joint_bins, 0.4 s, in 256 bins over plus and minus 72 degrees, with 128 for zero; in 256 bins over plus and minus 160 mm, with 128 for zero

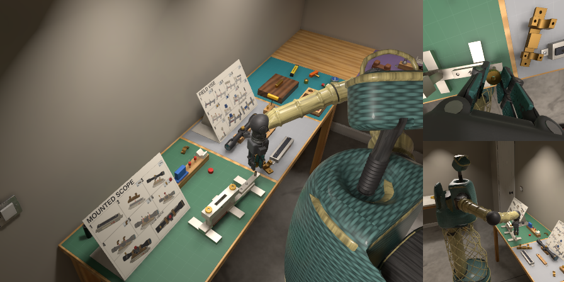R joints 94 54 65 117 82 70 -102, 635 -236 129, 0 0 -100, -25 -97 0, 26. Torso joints 837. Base. Camera -196 679 1347, 59 -46 -66, -61 -79 1

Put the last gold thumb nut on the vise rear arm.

128 119 126 132 126 126 104 0 125 128 128 128
